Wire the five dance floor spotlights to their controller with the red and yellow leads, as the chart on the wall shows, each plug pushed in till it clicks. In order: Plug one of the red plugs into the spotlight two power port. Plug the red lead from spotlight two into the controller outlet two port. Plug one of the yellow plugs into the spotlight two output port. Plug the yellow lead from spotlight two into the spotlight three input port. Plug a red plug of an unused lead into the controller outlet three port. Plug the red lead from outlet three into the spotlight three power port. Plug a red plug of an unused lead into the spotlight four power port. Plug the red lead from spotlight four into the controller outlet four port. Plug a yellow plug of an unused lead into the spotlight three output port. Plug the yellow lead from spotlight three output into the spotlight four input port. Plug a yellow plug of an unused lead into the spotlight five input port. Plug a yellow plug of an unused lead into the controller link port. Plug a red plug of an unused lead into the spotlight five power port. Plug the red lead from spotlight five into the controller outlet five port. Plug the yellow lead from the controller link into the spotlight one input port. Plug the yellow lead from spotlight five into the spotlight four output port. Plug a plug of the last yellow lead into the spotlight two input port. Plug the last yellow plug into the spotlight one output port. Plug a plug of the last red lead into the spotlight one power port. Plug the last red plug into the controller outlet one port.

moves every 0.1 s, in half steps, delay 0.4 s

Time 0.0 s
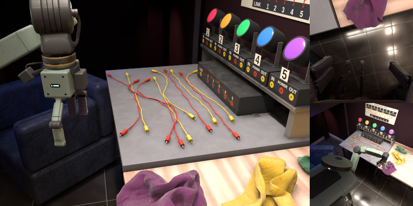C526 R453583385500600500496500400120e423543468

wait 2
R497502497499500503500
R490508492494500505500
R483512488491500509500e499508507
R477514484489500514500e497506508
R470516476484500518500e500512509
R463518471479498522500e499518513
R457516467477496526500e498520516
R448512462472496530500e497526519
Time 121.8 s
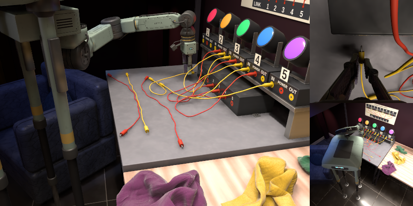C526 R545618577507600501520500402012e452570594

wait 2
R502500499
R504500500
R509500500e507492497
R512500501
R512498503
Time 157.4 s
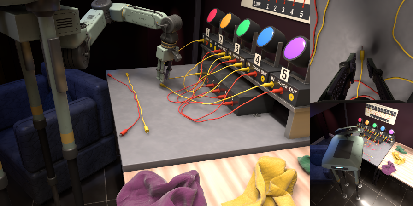C526 R512616554489598515582500557026e442549593

R500524500499500498474
R500514500
R500504500500500500500
R500500500
hold
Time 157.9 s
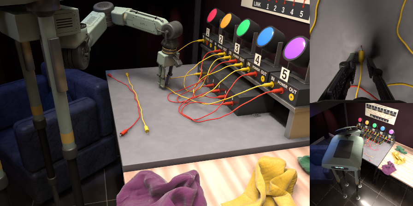C526 R512624554489598515582500557026e443554594

hold
R500498500
R500484500
R502464499500502500500
R507438490500508500500e502466490
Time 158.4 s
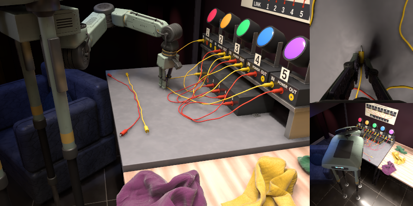C526 R512625554490598514582500557012e443554594

R514422478500518500500e512458483
R531420451500538500500
R547430424500558500500
R558438406502570499500
R561442402502574499500e586480457
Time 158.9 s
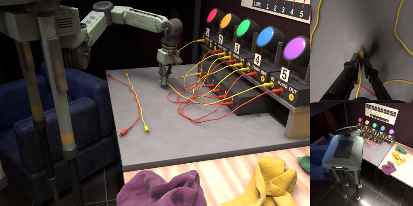C526 R513618554490598515583500555012e443551593

R565448401500578500500e588484452
R570454403500576500500e584492449
R577462404499578498500e585498444
R581468407499578498500e581504441
R587474406499578498500e580508435
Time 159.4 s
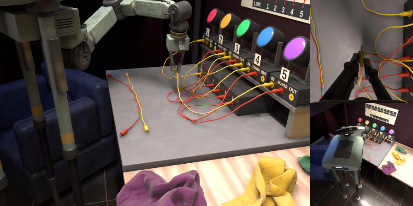C526 R525599534499598518600500507012e459544584

R589482410499574498500e573514434
R592490412498574496500e570516431
R595494418498572496500e565518429
R598498425499568498500e559520427
R599502433499560498500e553520423
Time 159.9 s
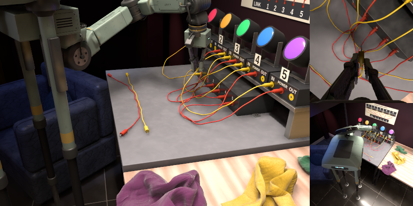C526 R545589509511598515580500441012e482543569

R595508462498540496500
R587514489498522496500
R570516506
R548514509501502497500
R526508508
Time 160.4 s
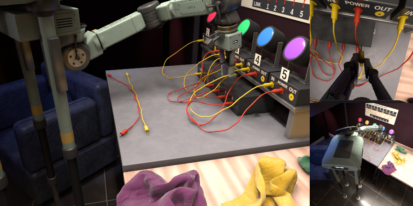C526 R570587487517598505530499405012e499548548

hold
hold
R501500502
hold
R505500502
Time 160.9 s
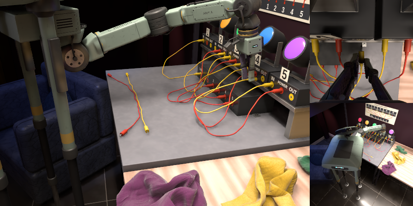C526 R585590486518598503520499402012e504552538

R509500500
R512502501
R512502501
R511500504
R511500504
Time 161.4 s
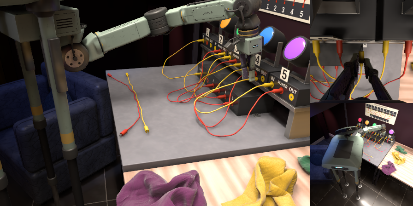C526 R586590486519598503520499402012e504552538

R512500503
R513500505
R513502505501500497500
R515502504
R516502506
